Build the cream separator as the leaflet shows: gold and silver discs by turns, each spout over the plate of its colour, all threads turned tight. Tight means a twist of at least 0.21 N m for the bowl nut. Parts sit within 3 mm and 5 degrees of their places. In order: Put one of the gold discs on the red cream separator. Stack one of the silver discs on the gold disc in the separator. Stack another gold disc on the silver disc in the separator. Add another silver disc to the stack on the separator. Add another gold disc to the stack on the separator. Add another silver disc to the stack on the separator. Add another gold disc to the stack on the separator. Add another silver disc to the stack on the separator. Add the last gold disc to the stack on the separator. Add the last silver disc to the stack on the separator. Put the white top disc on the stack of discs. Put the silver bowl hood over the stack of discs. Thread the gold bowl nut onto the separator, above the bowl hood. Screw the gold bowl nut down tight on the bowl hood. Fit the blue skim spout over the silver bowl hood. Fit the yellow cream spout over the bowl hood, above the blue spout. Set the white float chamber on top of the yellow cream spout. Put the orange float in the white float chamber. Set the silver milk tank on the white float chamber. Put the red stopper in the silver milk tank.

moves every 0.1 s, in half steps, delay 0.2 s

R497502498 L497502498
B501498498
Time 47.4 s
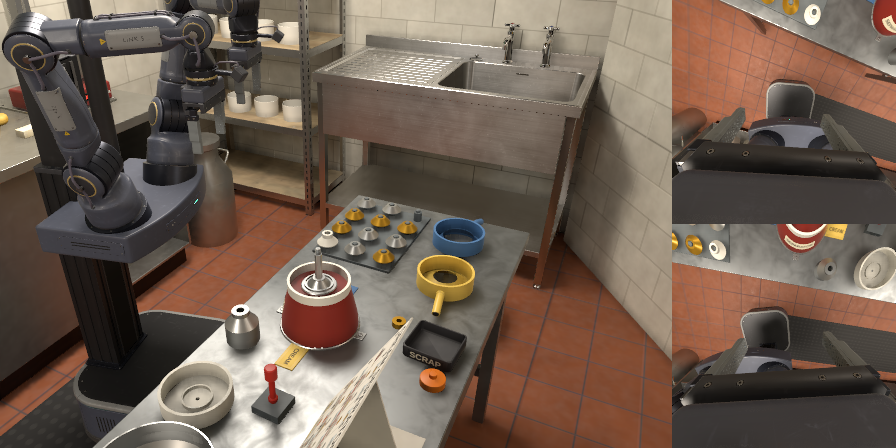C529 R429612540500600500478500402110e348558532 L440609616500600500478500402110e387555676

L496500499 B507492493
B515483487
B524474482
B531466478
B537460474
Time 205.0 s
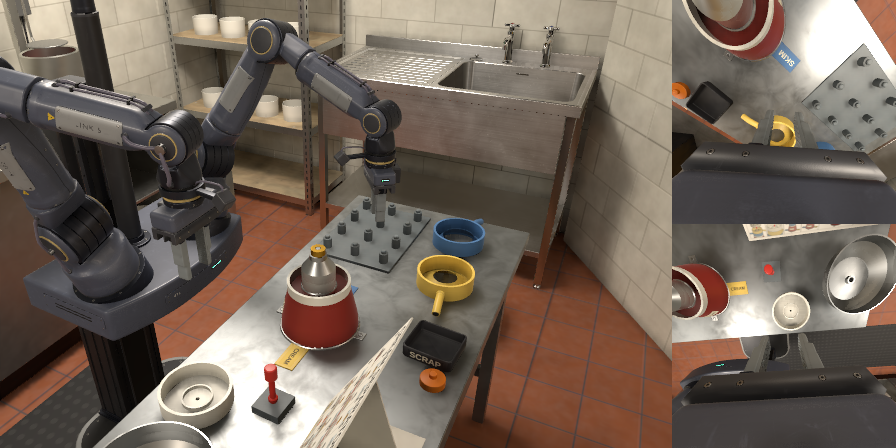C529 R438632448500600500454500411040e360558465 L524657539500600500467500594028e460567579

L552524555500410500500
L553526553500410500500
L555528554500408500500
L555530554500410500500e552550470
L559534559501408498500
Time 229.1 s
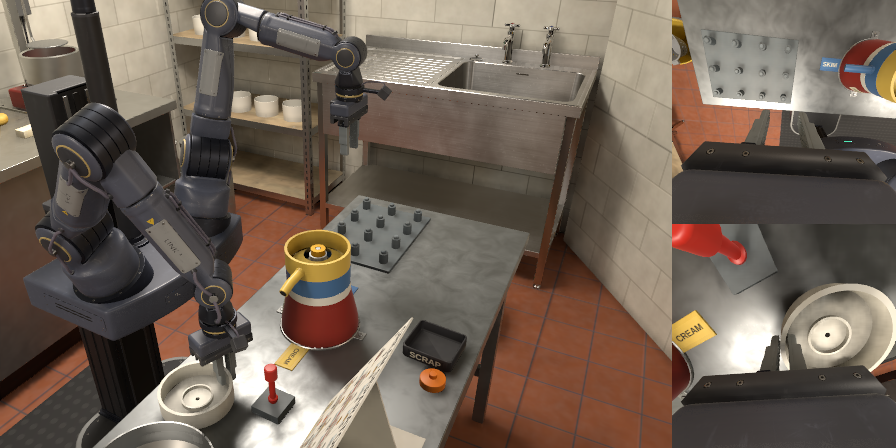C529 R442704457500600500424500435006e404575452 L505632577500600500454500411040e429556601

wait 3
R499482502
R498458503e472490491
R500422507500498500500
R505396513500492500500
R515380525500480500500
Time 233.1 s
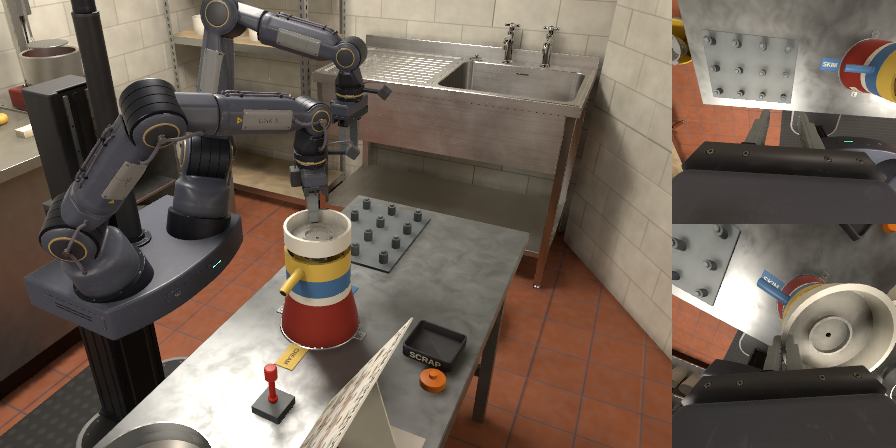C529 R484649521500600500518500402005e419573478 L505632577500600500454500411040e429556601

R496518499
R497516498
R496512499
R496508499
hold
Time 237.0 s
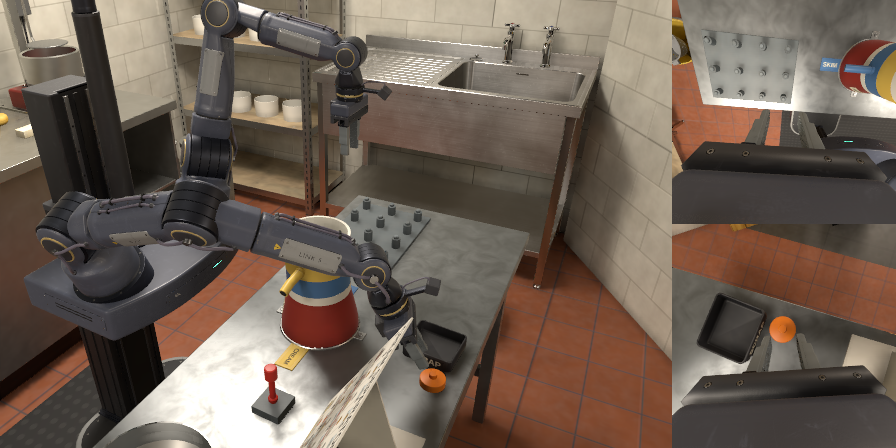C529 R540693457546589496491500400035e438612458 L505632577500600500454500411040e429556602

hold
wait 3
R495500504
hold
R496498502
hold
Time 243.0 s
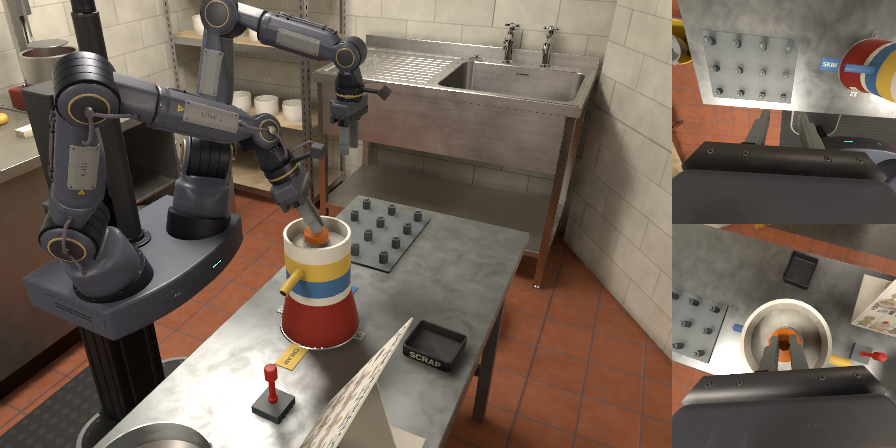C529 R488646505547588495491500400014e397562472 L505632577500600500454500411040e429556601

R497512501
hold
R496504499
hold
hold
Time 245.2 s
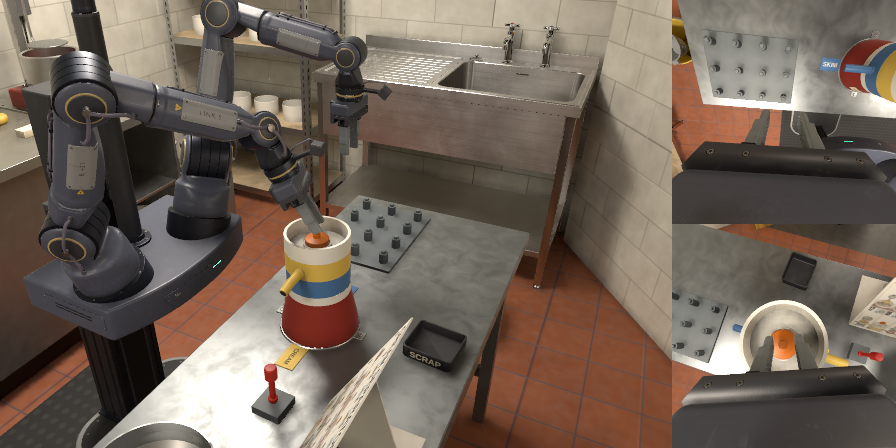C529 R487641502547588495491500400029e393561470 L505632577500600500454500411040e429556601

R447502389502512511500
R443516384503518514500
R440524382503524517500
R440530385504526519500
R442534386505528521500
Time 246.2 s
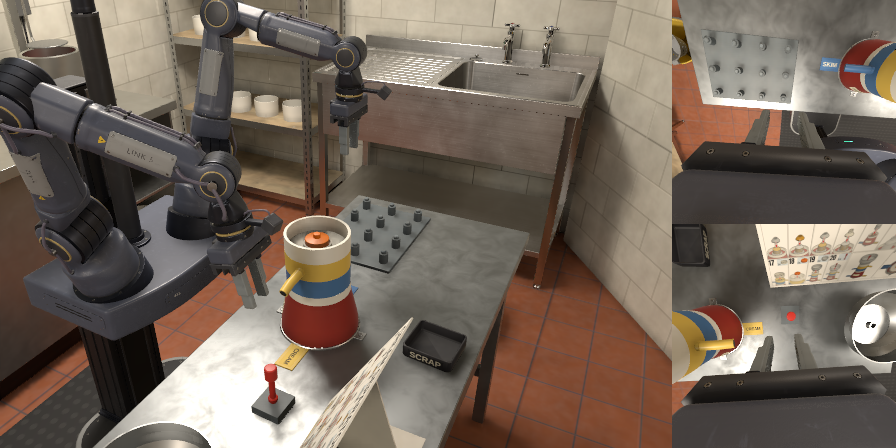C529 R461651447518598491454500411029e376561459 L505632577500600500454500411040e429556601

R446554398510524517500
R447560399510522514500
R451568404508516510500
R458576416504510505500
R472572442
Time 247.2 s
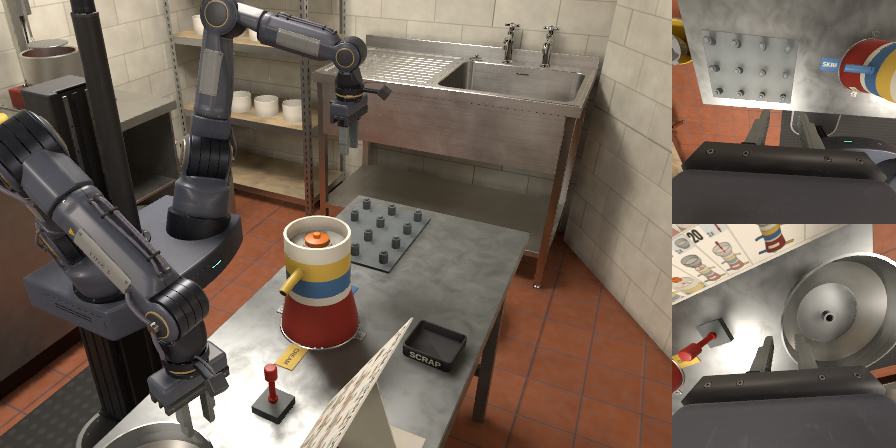C529 R442680408500600500432500426029e384574441 L505632577500600500454500411040e429556601

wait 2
R498500503
R499498504
hold
R499500502
hold
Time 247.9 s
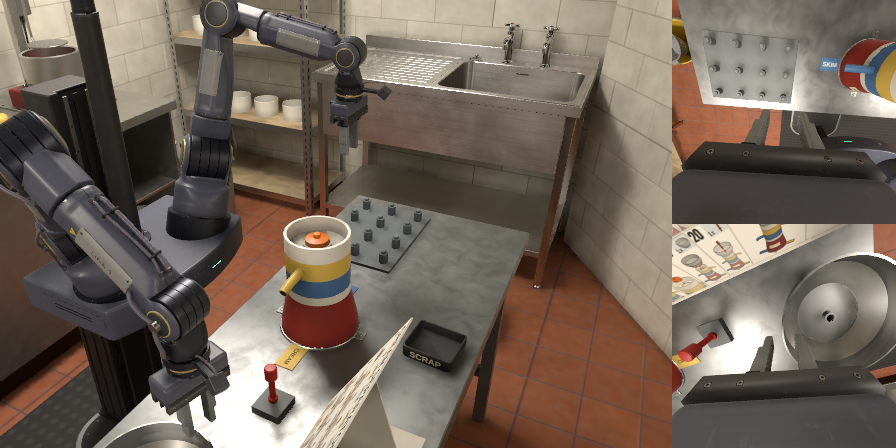C529 R442680408500600500433500426029e384574441 L505632577500600500454500411040e429556601

hold
R499514502
R499530502
R499546502
R499552502
R499548502
R499536502
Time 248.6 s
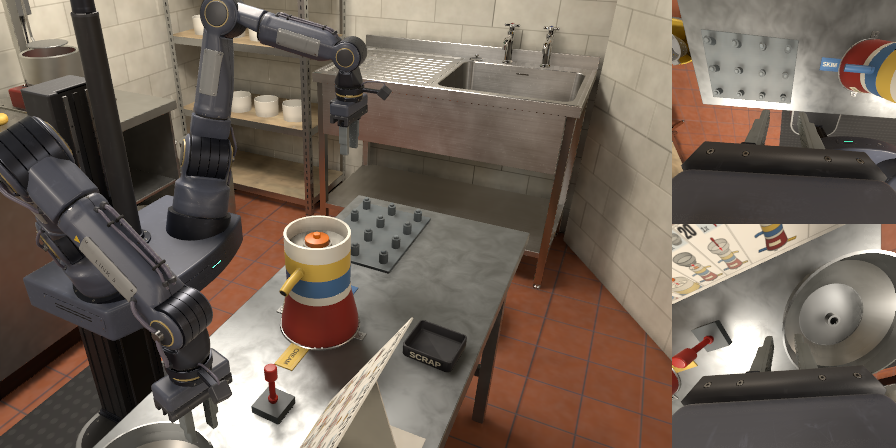C529 R443687408500600500433500426029e388578438 L505632577500600500454500411040e429556601

R499518502
hold
hold
R499500502500500500470
hold
hold
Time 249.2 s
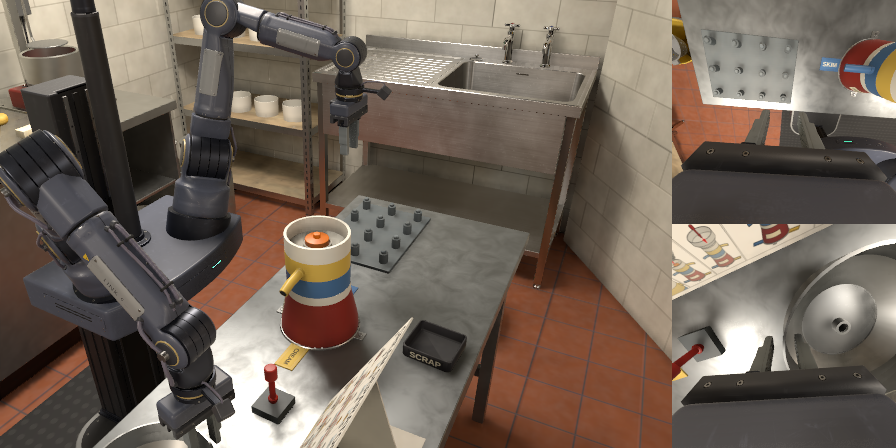C529 R443693408500600500432500426029e390580437 L505632577500600500454500411040e429556601

hold
hold
hold
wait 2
R497482505
R499458512
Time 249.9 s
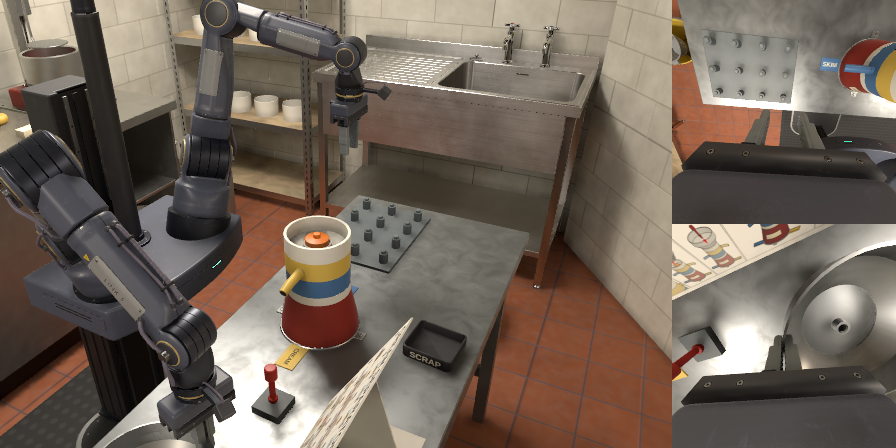C529 R443693408500600500433500426003e390580437 L505632577500600500454500411040e429556601

R505428535497498501500
R512408564497494501500
R518402584497482501500
R519412593499468502500
R522416599499456502500
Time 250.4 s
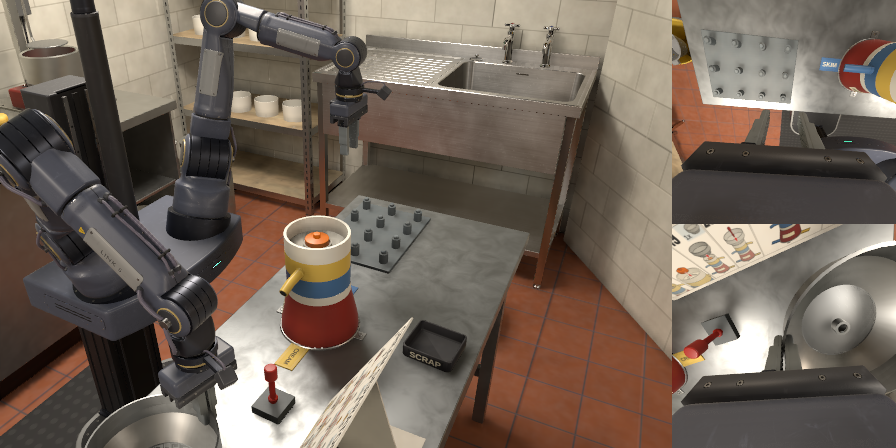C529 R445677418501600500435501424003e383570446 L505632577500600500454500411040e429556602

R520420603499450502500
R520422606497446501500
R522424607497442501500
R524426611499436502500
R524428611499434502500e525502505
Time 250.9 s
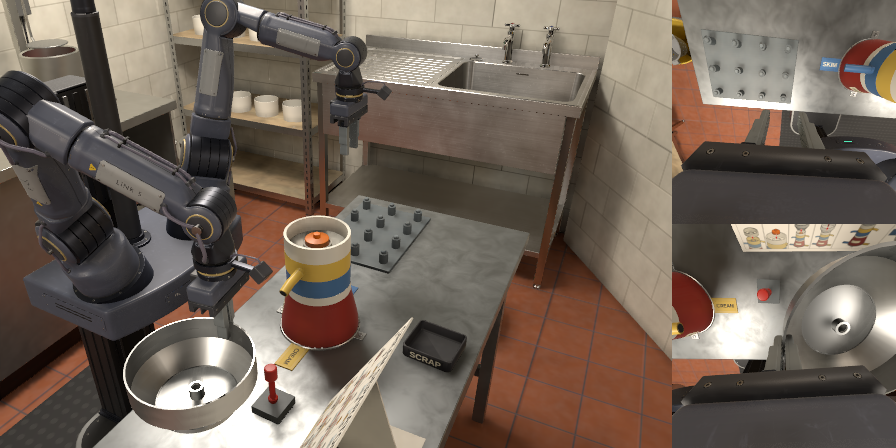C529 R451655445501600500473501404003e377562456 L505632577500600500454500411040e429556601

R524432611497436501500
R523434609498436499500
R522436614498438499500
R524438615498442499500
R524444615498446499500
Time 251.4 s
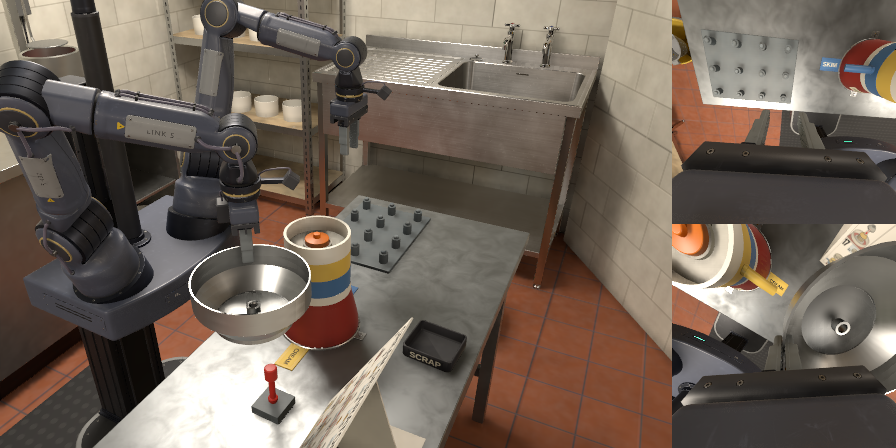C529 R458637475500600501533501405003e381561460 L505632577500600500454500411040e429556601

R525448616498452499500
R526454622499460497500
R524464618499468497500
R522486607499480497500
R518510587
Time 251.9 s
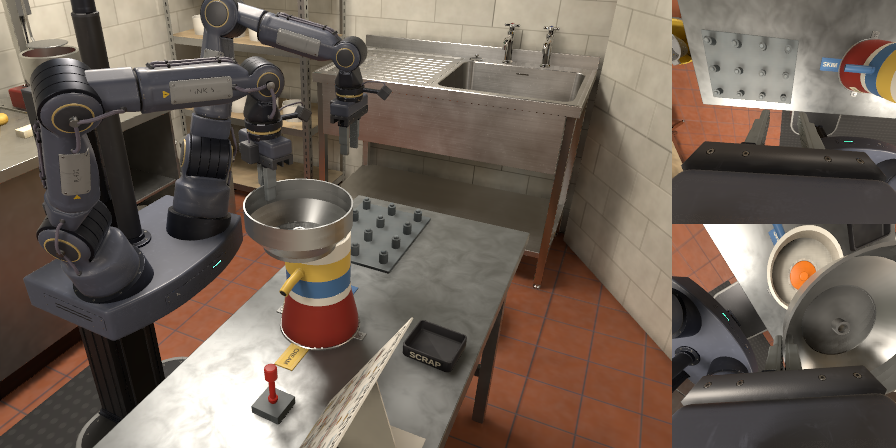C529 R465624503499600500568501427003e394562466 L505632577500600500454500411040e429556601

R508530549
R502538518
R497526501
hold
hold
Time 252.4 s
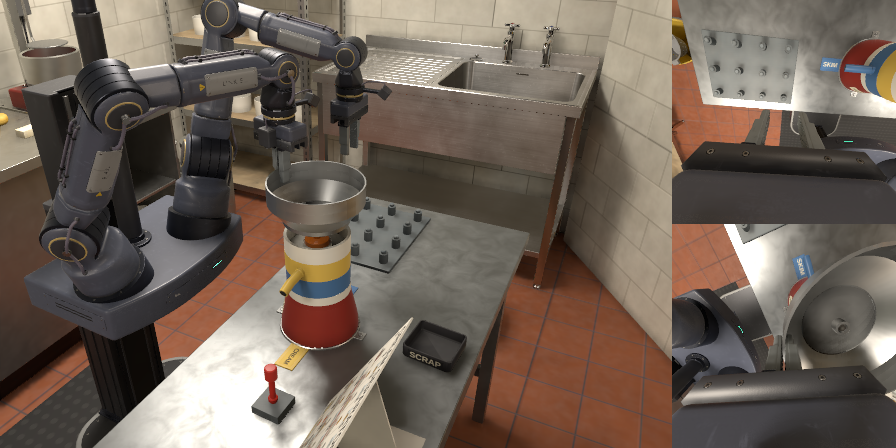C529 R469628522499600501574501433003e405565474 L505632577500600500454500411040e429556601

hold
R497500498497500498500
hold
R498504499
R498514499
R498520499497500498500
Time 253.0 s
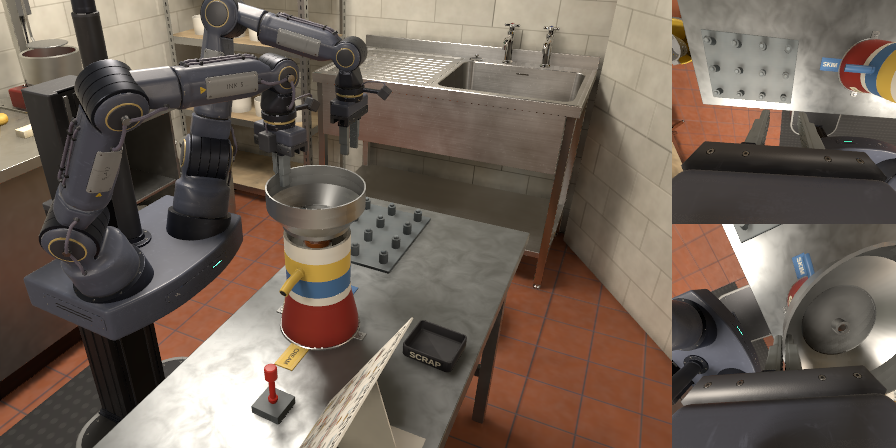C529 R469628522499600500574500433003e405565474 L505632577500600500454500411040e429556601

R498518499
R497514501
R497508498498500496500
R497504498
hold
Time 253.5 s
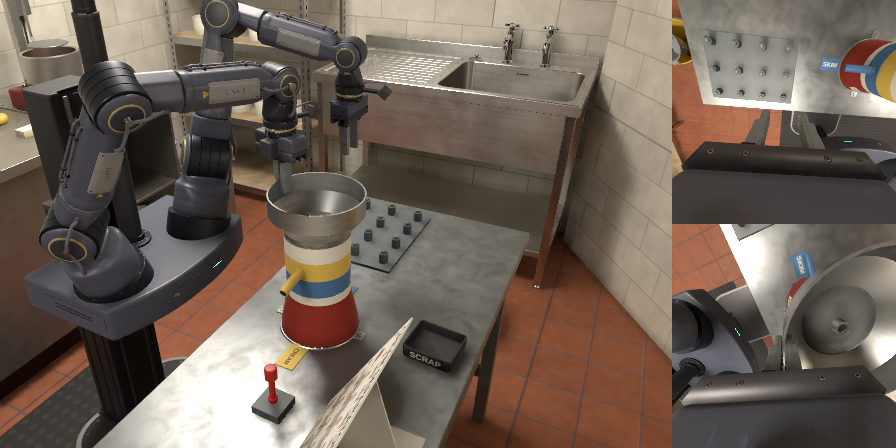C529 R469633522499600499574500433003e406566474 L505632577500600500454500411040e429556601

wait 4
R495500497
hold
hold
hold
R498502499500500500519
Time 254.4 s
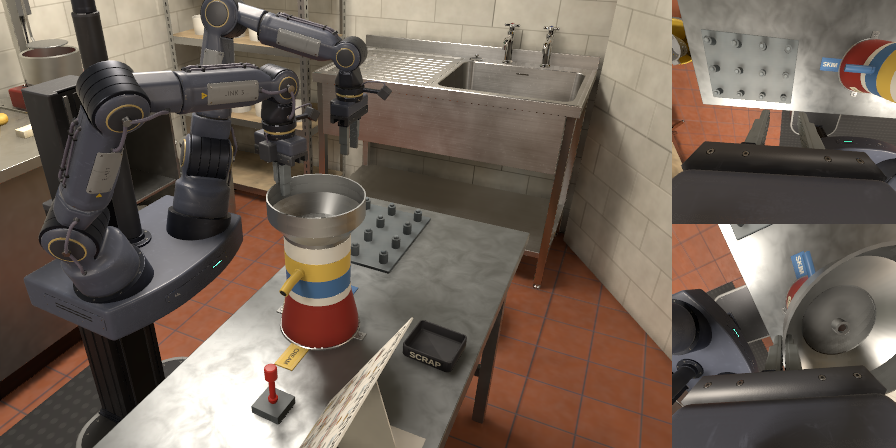C529 R469633521500600499574499433003e406565474 L505632577500600500454500411040e429556601

hold
hold
hold
hold
hold
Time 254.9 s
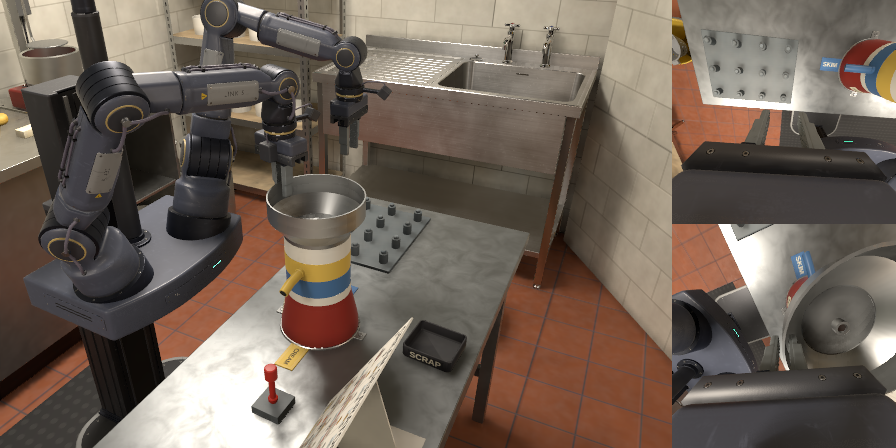C529 R469633521500600499574500433022e406565474 L505632577500600500454500411040e429556601

R496498499
R496482499
R496462499
R492440497e507504497
R486428488
R470442458500506500500
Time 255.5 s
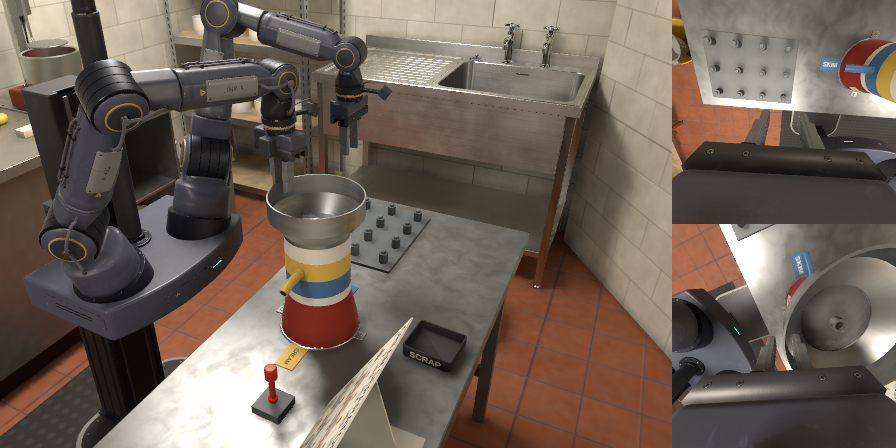C529 R469629521500600499574499433022e405565474 L505632577500600500454500411040e429556601

R454470428500512500528
R448504405500524500500
R452528393500538500500
R461544389500548500500
R472554387500556500500
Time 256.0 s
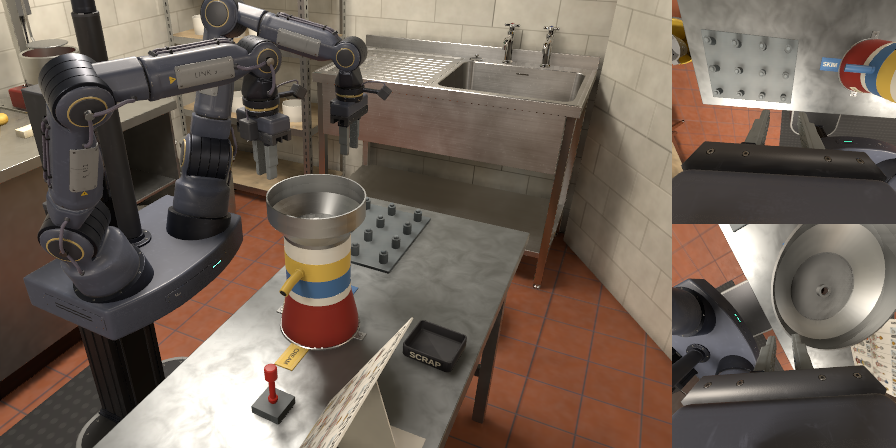C529 R460619505500600499565499424033e387560466 L505632577500600500454500411040e429556601

R483562392500560500500
R492568393500564500500
R500574396500566500500
R508576399500566500500
R515578406500562500500
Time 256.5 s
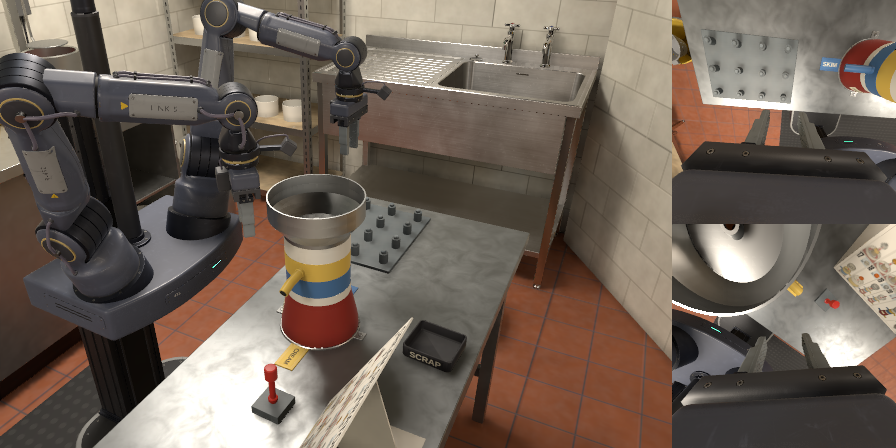C529 R455635476500600500516500401050e378560461 L505632577500600500454500411040e429556601

R523584409498558499500
R527588417498550499500
R531594422498544499500
R531598436498528499500
R527596453498512499500
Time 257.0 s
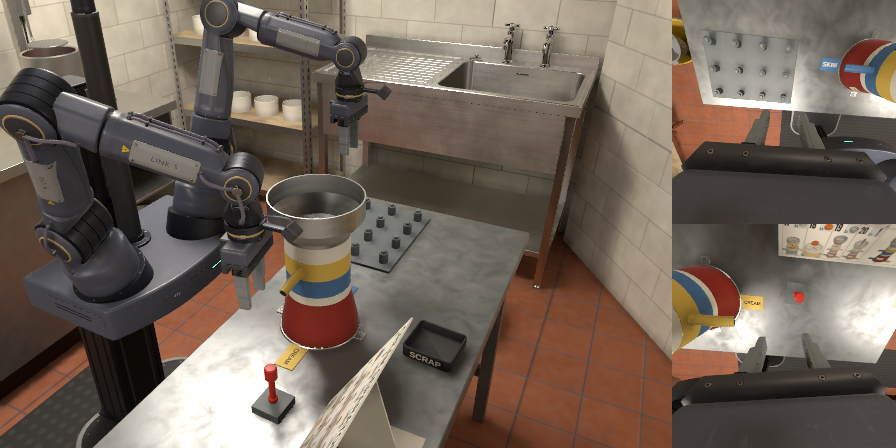C529 R460655453500600500467500406050e386564456 L505632577500600500454500411040e429556601

R515580474499504497500e560550465
R506556492
R499526502
hold
hold
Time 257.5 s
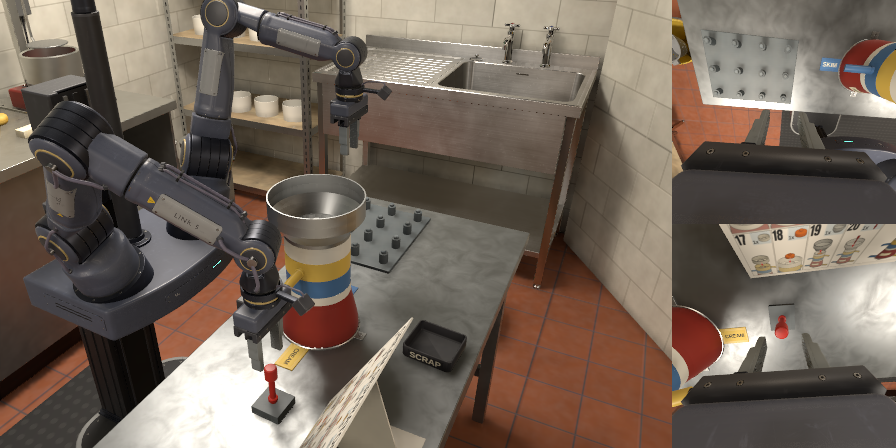C529 R466677442500600500454500411050e398574448 L505632577500600500454500411040e429556602

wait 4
R499500502
hold
hold
hold
R498522503
R498540503
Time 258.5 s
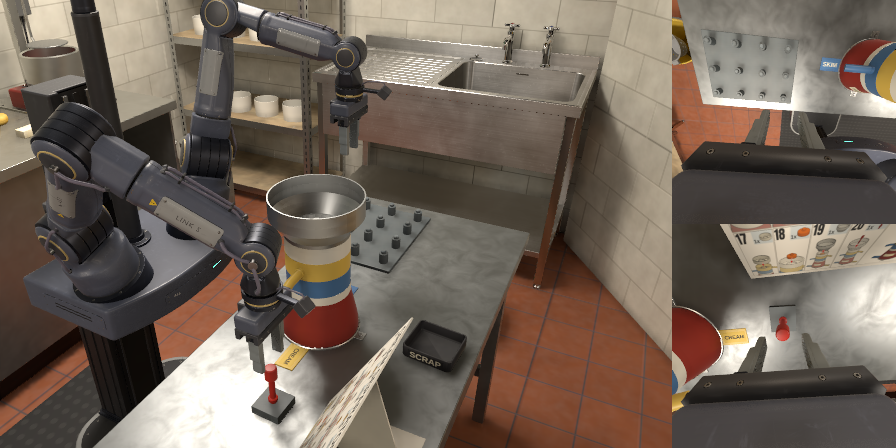C529 R467677442501600500454500411050e399574448 L505632577500600500454500411040e429556601

R499550502
R500546500
R499528502500500500500
hold
R497500501500500500500
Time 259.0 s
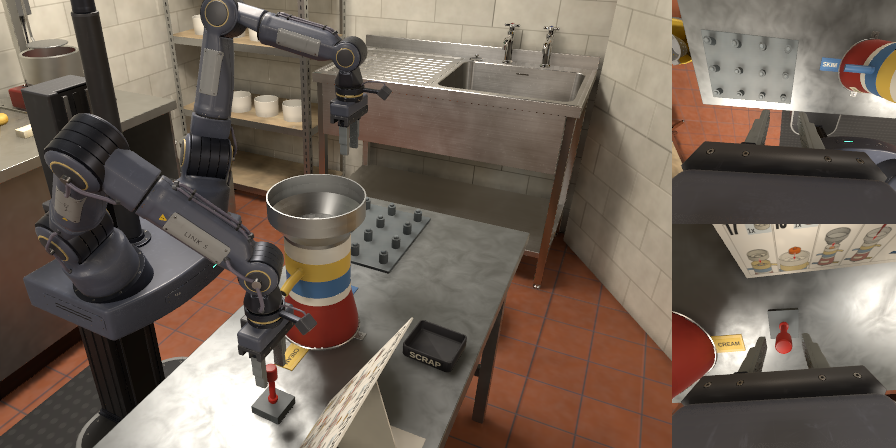C529 R467687443500600500454500411050e403577447 L505632577500600500454500411040e429556601

R497500501500500500462
hold
hold
hold
hold
hold
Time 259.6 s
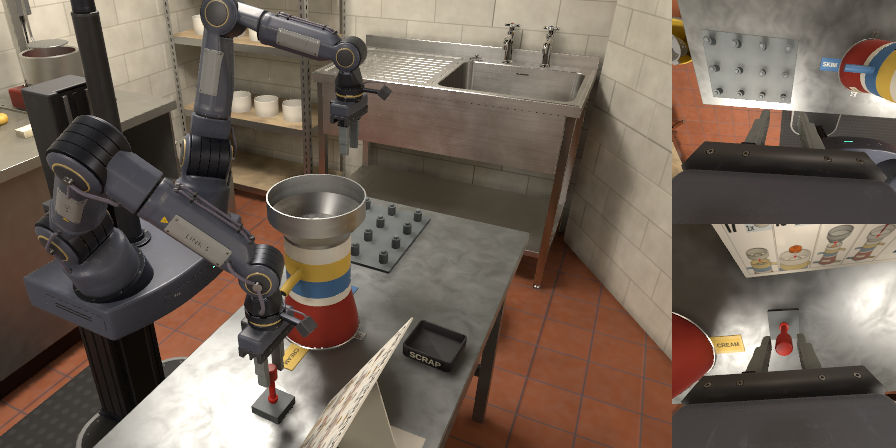C529 R467687443500600500454500411023e404578447 L505632577500600500454500411040e429556601

hold
hold
R497478501
R497450501
R498414503
R500384507500498500500
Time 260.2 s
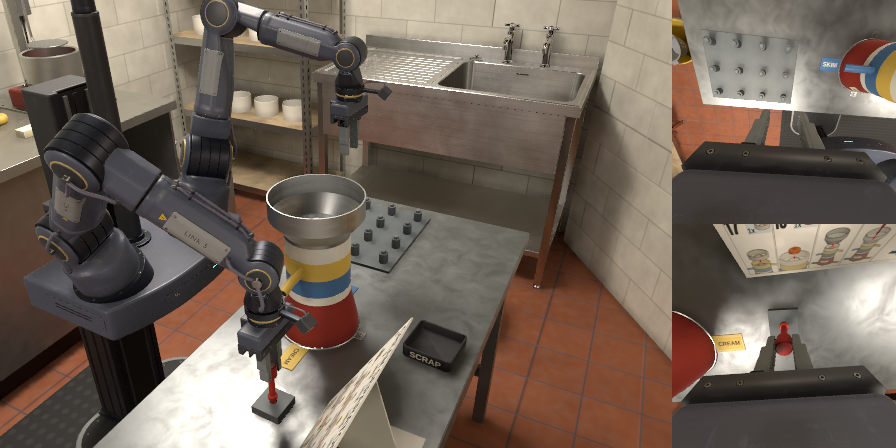C529 R467682443500600500454500411022e401576448 L505632577500600500454500411040e429556601

R502366511500492500500
R502364516500486500500
R503368521500482500500
R506366526500480500500
R510368536501478503500
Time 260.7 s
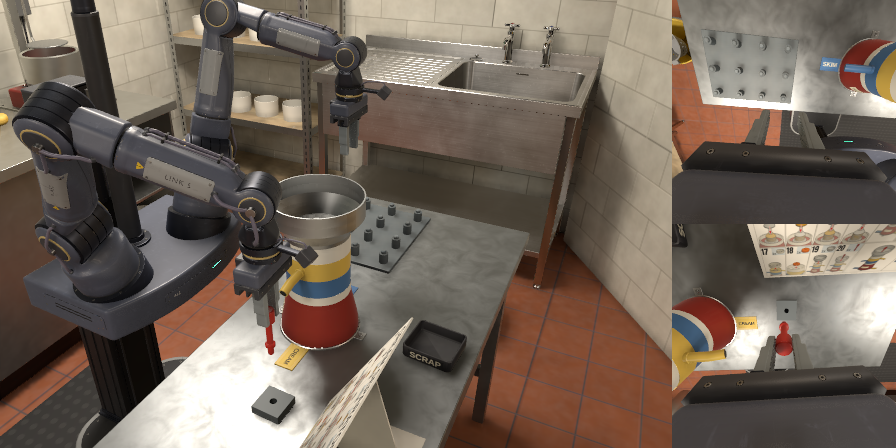C529 R468652445501600500461500408022e392568453 L505632577500600500454500411040e429556601

R513374545501476503500
R517380557500476500500
R519386568500476500500
R523398583500476500500e566516523
R529412597500476500500
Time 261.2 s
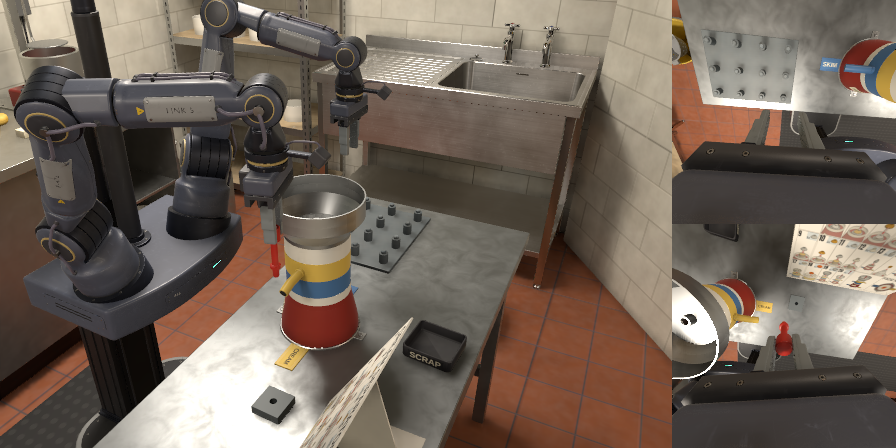C529 R472614459500600500483500401022e391563461 L505632577500600500454500411040e429556601

R534434610500478500500
R538452622500480500500
R539482628500484500500
R539504628500488500500
R532526603
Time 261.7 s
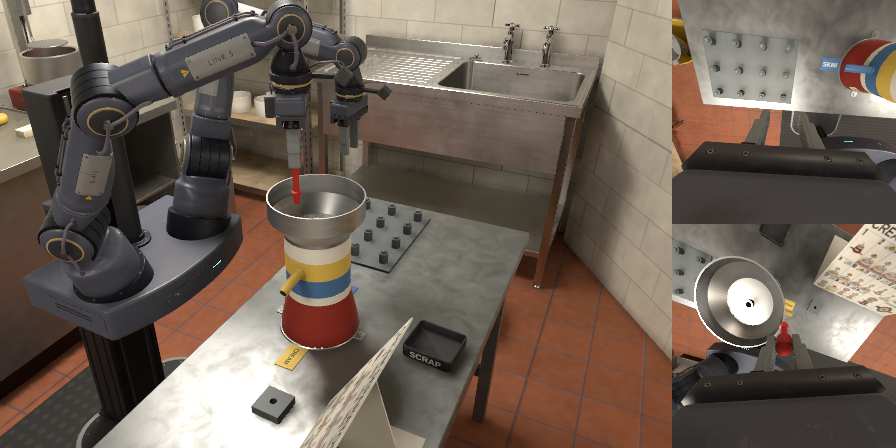C529 R480598484500600500501500400022e403565470 L505632577500600500454500411040e429556601

R520542571
R508564534
R499580509
R494574498
R496558499
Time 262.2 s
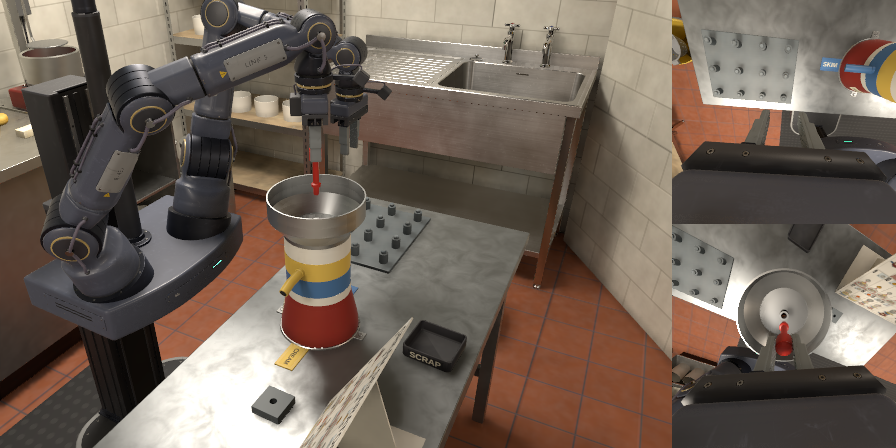C529 R487610505500600499505499400022e413568479 L505632577500600500454500411040e429556601

R496532499
R496512499
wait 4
R495502497
hold
hold
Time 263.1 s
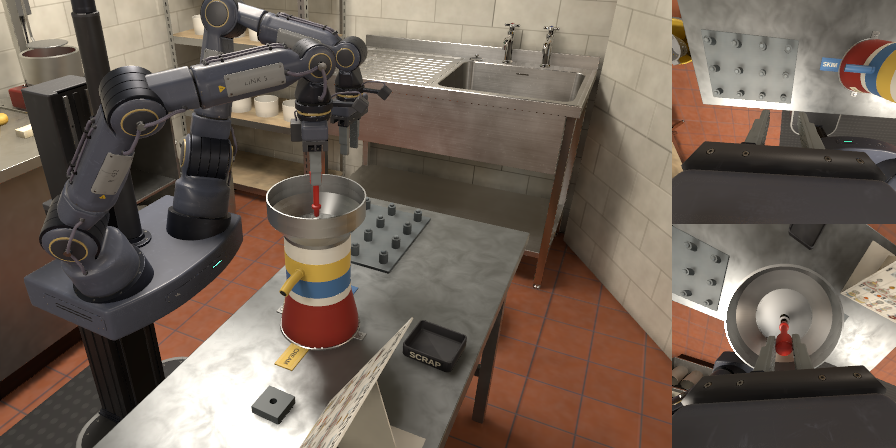C529 R487618505500600500505500400022e412568477 L505632577500600500454500411040e429556601

hold
R497510501
R499518502
R497520501
R497520501
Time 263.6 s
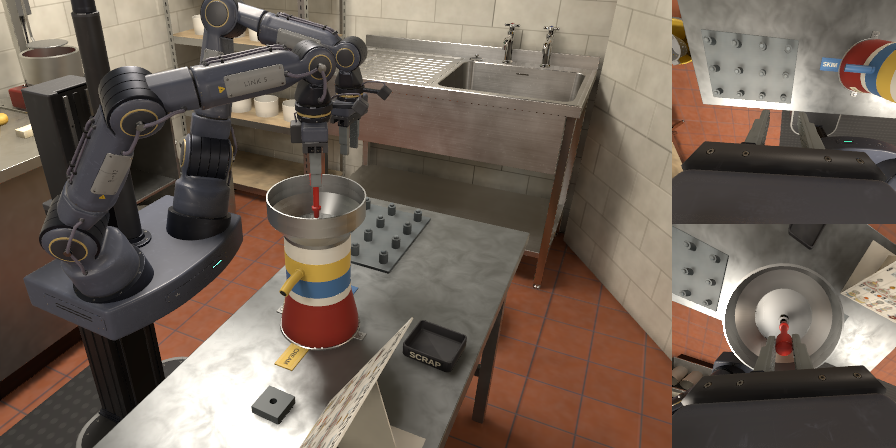C529 R487619504500600500505500400022e412568477 L505632577500600500454500411040e429556601

R496520499
R496520499
R496520499
R496518499501500503500
hold
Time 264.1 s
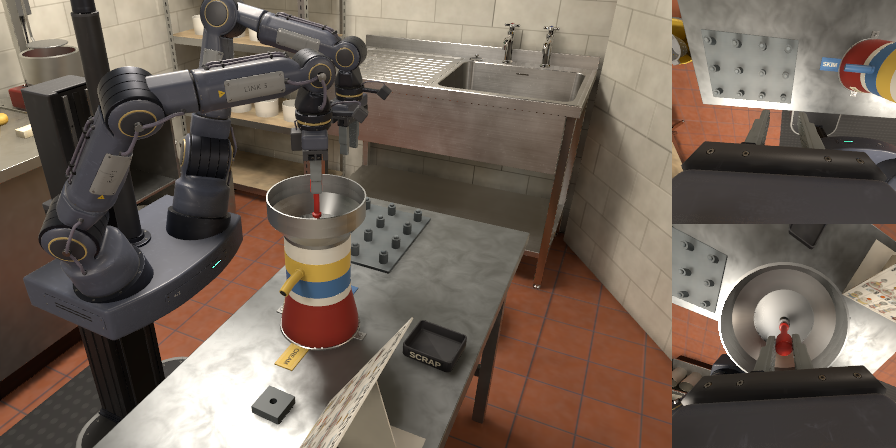C529 R487623505501600500505500400022e412568476 L505632577500600500454500411040e429556601

R496512499
R496512499
R496520499
R496528499
R496530499
R496526499
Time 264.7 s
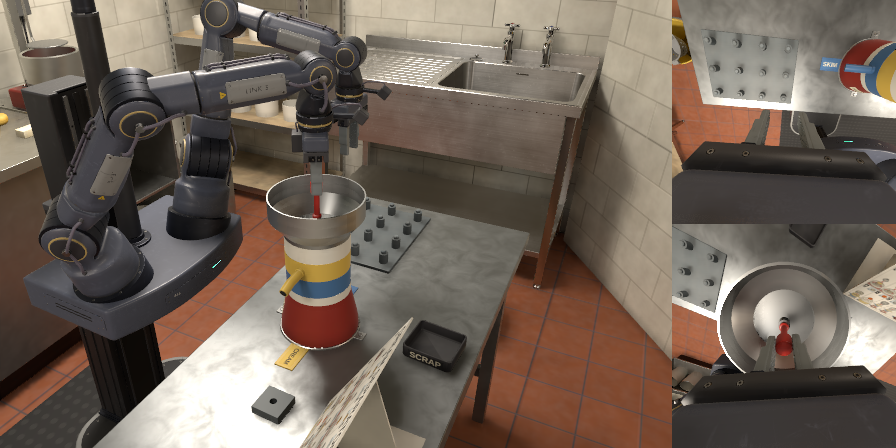C529 R487624505500600500504500400022e412569476 L505632577500600500454500411040e429556601

R496522499
hold
hold
R497512498e523518494
R498504499499500502523
R497502501
